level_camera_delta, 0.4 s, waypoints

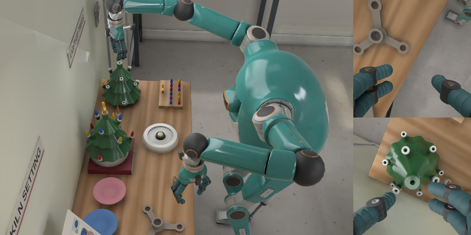R -211 1034 1434, 0 100 1, 49 0 -87, 40, tips 0 -29 145, 12 28 147, -12 28 147. L 86 1082 754, 0 100 0, 92 0 40, 48, tips 0 33 146, 12 -32 147, -12 -32 147. Base. Camera 1282, 3 70 71, 100 -4 0

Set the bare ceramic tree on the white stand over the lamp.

R502555503499500500501t500500500i500501500m500501500 L500500500500500500500t500500500i500500500m500500500
